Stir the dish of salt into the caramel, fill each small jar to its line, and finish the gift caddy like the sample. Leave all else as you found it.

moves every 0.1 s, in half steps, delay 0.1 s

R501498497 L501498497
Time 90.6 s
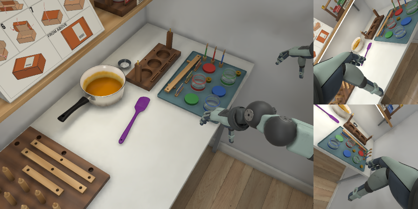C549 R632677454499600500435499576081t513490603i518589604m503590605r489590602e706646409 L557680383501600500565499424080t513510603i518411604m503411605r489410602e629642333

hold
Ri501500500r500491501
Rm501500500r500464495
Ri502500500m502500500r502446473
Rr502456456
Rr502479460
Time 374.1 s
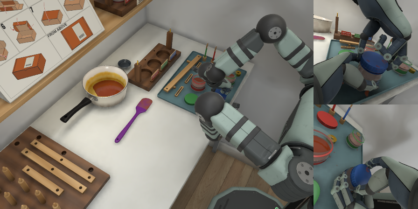C549 R576725464501600499591500542055t509506604i521574605m506574605r492536546e598630447 L577735463550539577584499446060t511497604i521425605m506423605r491464547e547661390

R502500499500512500500
R502500499500512500500
R502498499500512500500t516542488i495478497
hold
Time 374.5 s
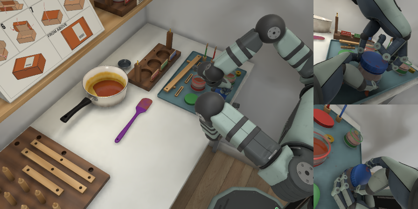C549 R576725463501600499593500538055t509506604i521574605m506574605r492536546e597631448 L577735463550539577584499446060t511497604i521425605m506423605r491464547e547661390

hold
Rt518542487m498478495
L501500497503494501500
L502500499500500500500
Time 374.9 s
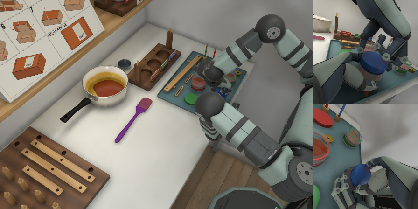C549 R576725463501600499593499536055t509506604i519574605m506574605r492536546e597631448 L577734463550539577584499446060t510496604i522425605m506423605r491464547e547660390

hold
L501500497
hold
Rt511526496i498487499m499487498 Lt504470496i498516499m499516498
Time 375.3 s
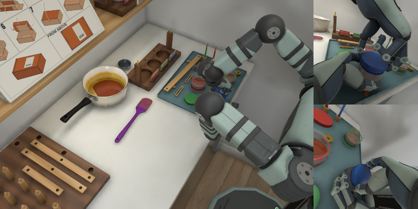C549 R576725463501600499593499536055t512506604i519574605m505574605r492536546e597631448 L577734463552540576583499444060t510496604i522425605m506423605r491464547e547660390

Rt502505500i500498500m500498500 L500500496503492501500t501495500i500503500m500503500
R502500499501504502500t500499500i500501500m500501500 L500502496504490503500t500501500i500499500m500499500
hold
R502498499500492500500t502500500i499501500m500501500 Lt499500500i500499500m500499500
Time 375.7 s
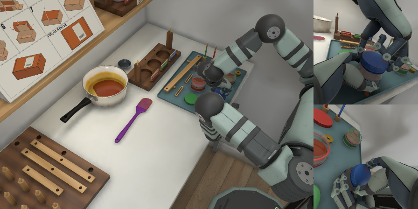C549 R576725464501600499593500536058t510504604i519575605m505575605r492536546e597631449 L577735463550539577584500446063t511498604i522423605m506422605r491464547e547661390

R502498499500470500500i500501500m500501500 Lt499500500
R502498499500444500500t502498500i500504500m500504500 Lt499503499i500497500m500496500
R504496498500420500500t502494500i500507500m500507500r500499504 L501498497500498500500t500505499i499493500m500493500r500501503
R504496498500402500500t501490499i501509500m500509500 L502498499t501508500i499490500m499490500r500501504
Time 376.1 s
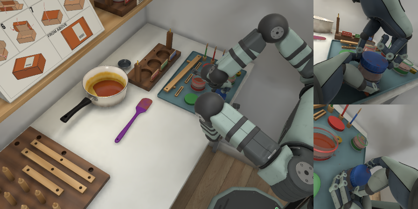C549 R575725464501600499579500561064t512502604i519578605m505578605r492536546e598629446 L577735463548539578585500447068t510501604i522421605m506419605r491464547e547661390

R501496497500396500500t501494500i501506500m500506500r500499504 Lt502507500i498492499r500500505
R500496500500396500500t500499500i501502500m500502500r500499505 L502498499t502503500r500501505
R500498500498400501500i500498500m500499500 Li499499500r500501504
R500498500498412501500t500503501i500497500m500497500r500499504 Lt501499501i500501501r500501503
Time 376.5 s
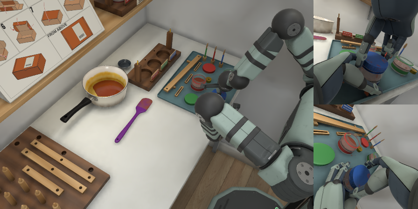C549 R576724464502600500525499597078t513494604i520586605m505585605r492534551e605620439 L577735463548539579585500448080t512508604i520411604m506411605r491465552e547661390

R502496499500432500500i500497500 Li500502501m500501500
R502496499500446500500t500501500i500498500m500498500 Li500503501m500502500r500500501
R499498498500452500500 Lm500503500r500500501
R499498498501462502500
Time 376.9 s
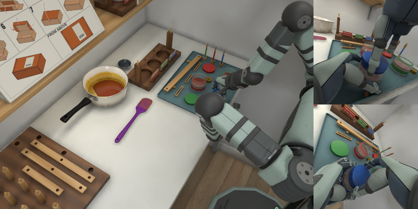C549 R576724464502600501470500596072t513497605i520582605m505582605r492533555e611615442 L577735463548539578585500448080t513507604i520413605m505411605r491466555e547661390

R502498499501480502500 Lm500502500
hold
hold
hold
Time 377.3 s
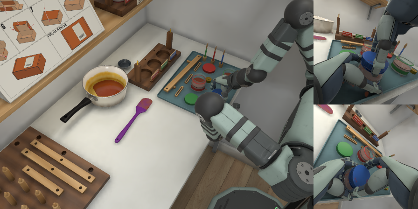C549 R575724464501600501454499589072t513497604i520581605m505582605r492533555e614614444 L577735463548539579585500448080t513507604i520414605m505414605r491466555e547661390

hold
hold
hold
hold
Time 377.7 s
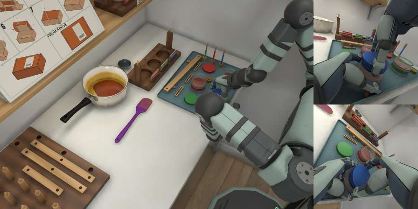C549 R575724464501600501454499589072t513497604i520581605m505582605r492533555e614614444 L577735463548539579585500448080t513507604i520414605m505414605r491466555e547661390

hold
hold
hold
R502504499 L487486475
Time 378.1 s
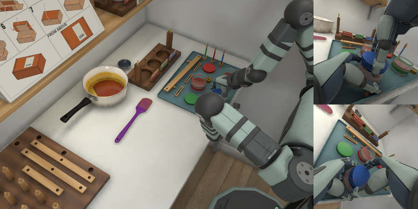C549 R575724464501600501454499589072t513497604i520581605m505582605r492533555e614614444 L577735463548539579585500448080t513507604i520414605m505414605r491466555e547661390

R502506499 L475476452
L467472443
L471474445
L481482465
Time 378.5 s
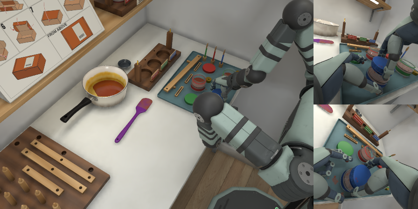C549 R575725464501600501454499589072t513497604i520581605m505582605r492533555e613615444 L572731455548539579585500448080t513507604i520414605m505414605r491466555e545657387

hold
hold
hold
hold
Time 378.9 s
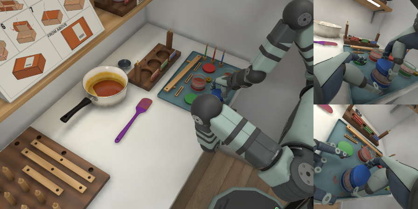C549 R575725464501600501454499589072t513497604i520581605m505582605r492533555e613615444 L570729451548539579585500448080t513507604i520414605m505414605r491466555e543656384

hold
Rt500505500i500497500m500497500
Rt500506500i500496500m500495500
Rt500506500i500496500
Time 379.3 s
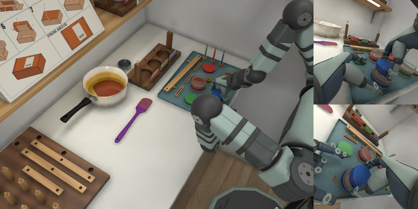C549 R575725464501600501454499589068t513500604i520580606m505580605r492533555e613615444 L570729451548539579585500448080t513507604i520414605m505414605r491466555e543656384

Rt500506500i500496500m500495500
Rt499500500i500496500m500495500
Rt500499500i500496500m500495500
Rt500507500i500498500m500498500
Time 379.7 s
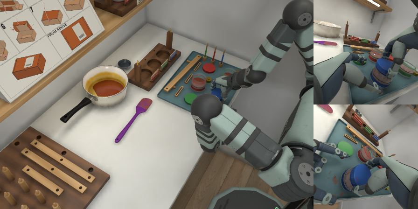C549 R575725464501600501454499589060t513503604i520576605m505575605r492533555e613615444 L570729451548539579585500448080t513507604i520414605m505414605r491466555e543656384

Rt501520499i500494500m500494499r500501498
Rt502531496i499489500m500490498r500500497
Rt502532495i499487500m500487498
Ri499484499m500484497r500500498
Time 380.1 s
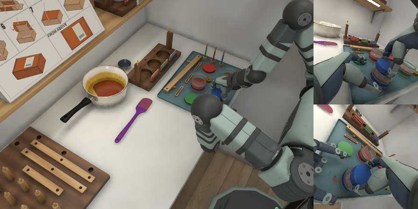C549 R575725464501600501454499589057t513506604i520575605m505575605r492534554e613615444 L570729451548539579585500448080t513507604i520414605m505414605r491466555e543656384

Rr500500498
R502492499r500500498 L502478499
R501480497r500500498 L502440499
R502464499 L503434496
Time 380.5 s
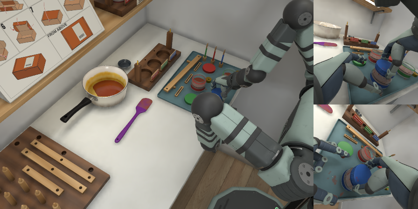C549 R575724464501600501454500589056t513506605i520574605m505575605r492534551e613615444 L570726451548539579585500448080t513507604i520414605m505414605r491466555e544654383

R503448501t502531494r500500498 L504462495
R496434514500498500500
R486424533500496500500e569474532
R479424554500494500500r500501499e564484543
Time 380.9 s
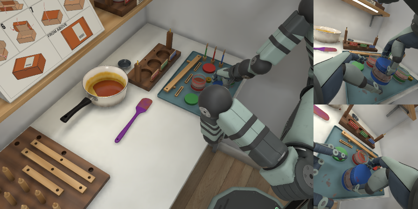C549 R575714465501600501454499589056t513506605i520574605m505575605r492534549e623609445 L570719451548539579585500448080t513507604i520414605m505414605r491466555e546644381

R476436569500492500500e548494545 L500500500
R473454582500492500500e527504547
R466476590500490500500e507516553
R464492594500488500500r500501499
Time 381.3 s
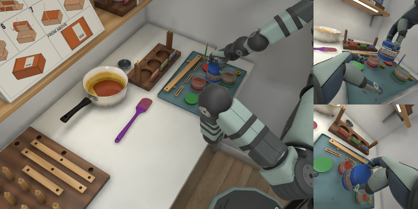C549 R569700482501600501448500586056t513506605i520574605m505575605r492535548e634607454 L570719451548539578585500448080t513507604i520414605m505414605r491466555e546644381

R465498596500490500500
R465498596501490502500
R466496595503490501500
R470496584503490501500
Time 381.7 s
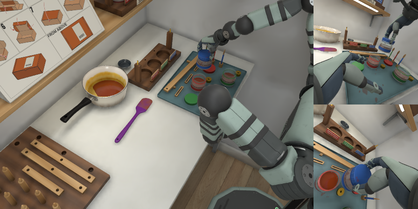C549 R561700500501600500442500582056t513506605i520574605m505575605r492536547e632613465 L570719451548539578585500448080t513507604i520414605m505414605r491466555e546644381

R473496569500492500500
R483498545500494500500
R493496517
R500496500
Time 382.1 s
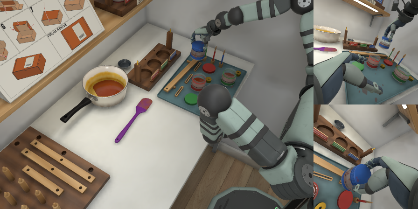C549 R555701516501600501437500578056t513506605i520575605m505575605r492536547e629619472 L570719451548540578585500448080t513507604i520414605m505414605r491466555e546644381

hold
hold
hold
hold
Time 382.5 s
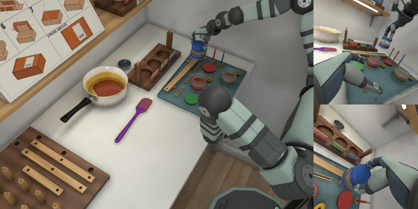C549 R555700516501600501437500578056t513506605i520574605m505575605r492536547e628619472 L570719451548539578585500448080t513507604i520414605m505414605r491466555e546644381

R500496496
hold
hold
hold
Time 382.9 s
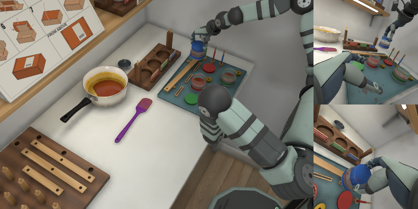C549 R555700516501600501437500578056t513506605i520574605m505575605r492536547e628619472 L570719451548539578585500448080t513507604i520414605m505414605r491466555e546644381

hold
B502500500
B509500500
B521499499
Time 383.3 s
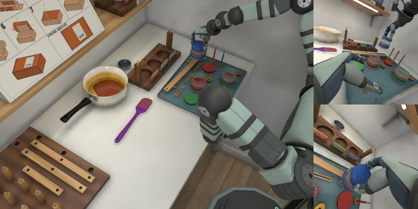C549 R555700516501600501437500578056t513506605i520574605m505575605r492536547e628619472 L570719451548539578585500448080t513507604i520414605m505414605r491466555e546644381

B533498499
R492502502500500500500 B541498499
B542498499
B539498499
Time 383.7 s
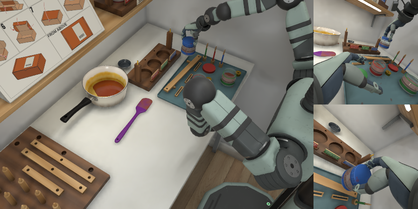C549 R542701525501600501438500578056t513506605i520574605m505575605r492536547e618619479 L557719460548540578585500448080t513507604i520414605m505414605r491466555e536644388

B531499500
B518499500
hold
hold
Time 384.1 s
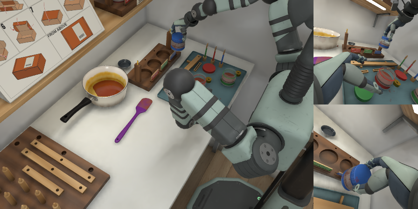C549 R533700531501600501438500578056t513506605i520574605m505575605r492536547e608618486 L548719467548539578585500448080t513507604i520414605m505414605r491466555e525644395

hold
hold
hold
hold
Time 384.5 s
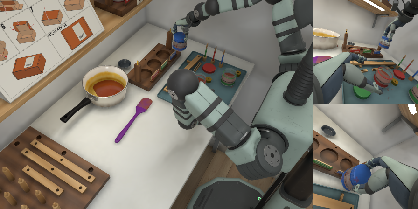C549 R535700530501600501438499578056t513506605i520574605m505575605r492536547e608619486 L549719466548539578585500448080t513507604i520414605m505414605r491466555e525644395

hold
R504494495
hold
hold
